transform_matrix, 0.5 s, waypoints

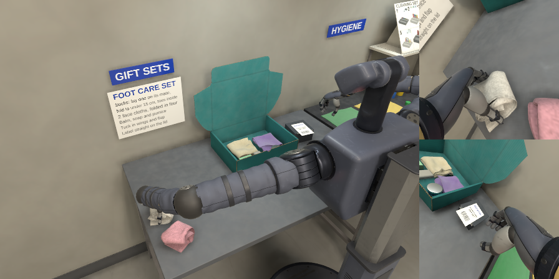R 534 -387 1003, 0 0 -100, 94 33 0, 40, tips 15 19 124, 21 74 125, 4 74 125, -12 75 122, -28 77 109. L 462 569 816, -3 1 -100, -86 51 3, 96, tips 15 12 123, 21 -106 124, 4 -106 125, -13 -106 121, -27 -101 104. Base. Camera -423 731 1809, 74 -33 -58, -43 -90 -3
right matrix: -0.334 0.943 0.001 0.534 0.943 0.334 -0.002 -0.387 -0.002 0.001 -1.000 1.003; gripper: 0.040; thumb: 0.015 0.019 0.124; index: 0.021 0.074 0.125; middle: 0.004 0.074 0.125; ring: -0.012 0.075 0.122; little: -0.028 0.077 0.109
left matrix: -0.505 -0.863 -0.027 0.462 -0.863 0.505 0.013 0.569 0.002 0.029 -1.000 0.816; gripper: 0.096; thumb: 0.015 0.012 0.123; index: 0.021 -0.106 0.124; middle: 0.004 -0.106 0.125; ring: -0.013 -0.106 0.121; little: -0.027 -0.101 0.104
base: 0.000 0.000 0.000

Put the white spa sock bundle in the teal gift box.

right matrix: -0.334 0.943 0.001 0.534 0.943 0.334 -0.002 -0.387 -0.002 0.000 -1.000 1.003; index: 0.021 0.074 0.126; middle: 0.004 0.075 0.125; little: -0.028 0.078 0.109
left matrix: -0.506 -0.862 -0.028 0.462 -0.863 0.505 0.013 0.569 0.003 0.031 -1.000 0.814; gripper: 0.087; thumb: 0.015 0.005 0.126; index: 0.021 -0.096 0.126; middle: 0.004 -0.102 0.126; ring: -0.013 -0.097 0.121; little: -0.027 -0.097 0.106
